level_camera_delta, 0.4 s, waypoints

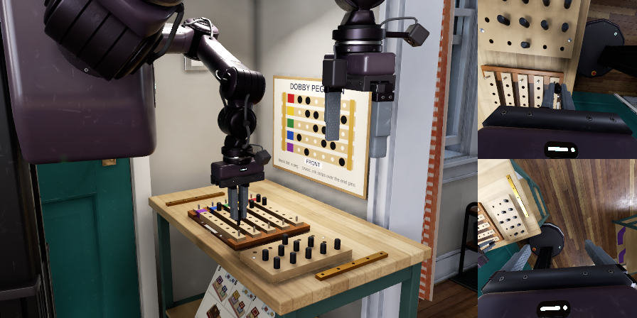R 161 121 606, 0 100 0, 29 0 -96, 110. L -6 347 914, 0 100 0, -85 0 -52, 12. Base. Camera 1252, 0 24 97, 100 1 0

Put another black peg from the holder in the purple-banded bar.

R499500502500500500500 L441501610500500500495 B500500500
